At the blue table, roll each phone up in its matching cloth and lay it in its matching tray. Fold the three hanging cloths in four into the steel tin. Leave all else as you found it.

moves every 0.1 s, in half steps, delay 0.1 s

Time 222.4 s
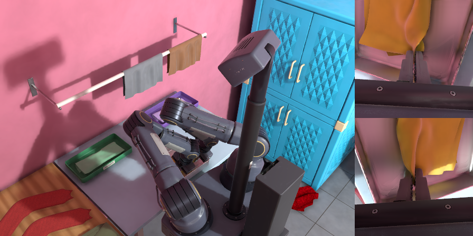C540 R529833561475593527438463569004e500720517 L507833541476593527562537431002e467726505

R503502497 L503504495501500502500e501508502
hold
hold
hold
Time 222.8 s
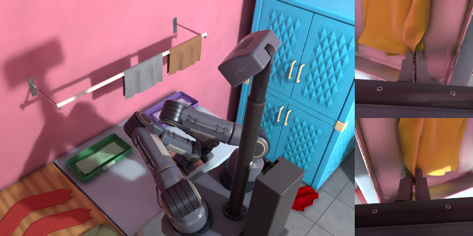C540 R529834561475593527438463569004e500720517 L507833541475592528562538431002e467727505

hold
hold
R499500498
R499500496
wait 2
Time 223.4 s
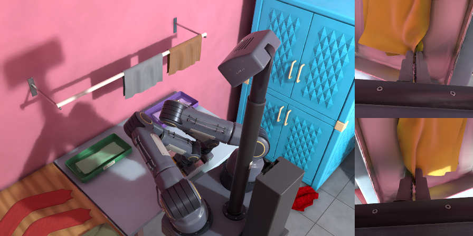C540 R529834560475593527438463569004e500720517 L507833541474592528562538431002e467727505

hold
Re502496508
Re517474539
Re533454568
Re541452576
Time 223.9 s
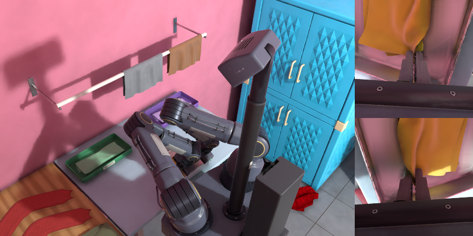C540 R529834560475593528438463569004e504715524 L507833541475592528562538431002e467727505

Re548456580
Re552462577
Re552470571
Re553478567
